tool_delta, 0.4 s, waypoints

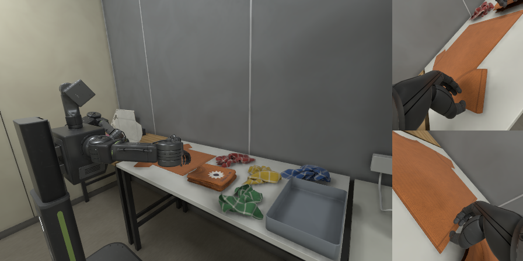R -113 486 1057, 0 100 0, 46 0 89, 19, tips 14 28 102, 18 58 105, 3 63 105, -10 65 102, -23 67 92. L -452 486 1214, -1 100 0, -77 0 -64, 20, tips 14 -28 102, 18 -58 104, 3 -63 105, -10 -65 102, -23 -67 92. Base. Camera 547, -2 25 97, 100 6 0

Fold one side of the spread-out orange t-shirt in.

R496493536500500496518t499485502i500506501m500502500r500500500l500500500 L514501537500501505518t499514502i500494501m500498500r500501500l500500500 B500500500
